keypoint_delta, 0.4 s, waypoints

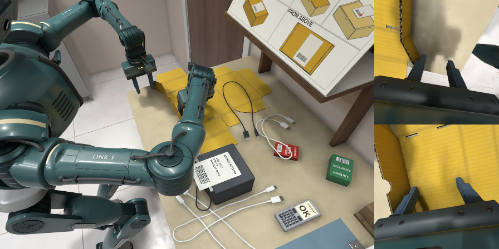R -29 606 614, -17 90 39, 91 0 41, 80. L -208 590 711, 0 100 0, -91 0 -41, 44. Base. Camera 624, -6 75 66, 100 8 0

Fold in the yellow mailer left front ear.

R498507501501501500503502497 L559500515504500503497500498 B500500500
